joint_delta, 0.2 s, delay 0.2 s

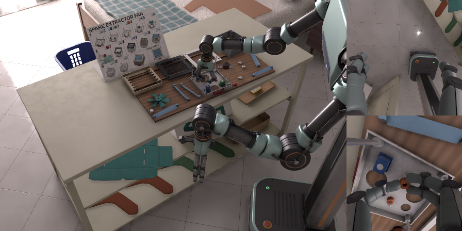R joints 33 9 48 7 -81 14, 581 -321 42, 1 -1 -100, 94 -34 2, 8, tips 0 -14 129, 12 11 131, -12 10 131. L joints 21 14 94 15 -115 91, 512 318 193, 0 0 -100, 0 -100 0, 126, tips 0 75 145, 12 -74 147, -12 -74 147. Torso joints 853. Base. Camera 442 1077 1214, 15 -68 -71, -98 -20 -2

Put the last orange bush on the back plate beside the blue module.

R502501489501509499492t500503499i500497499m500497499 L500500499500500500500 B500500500
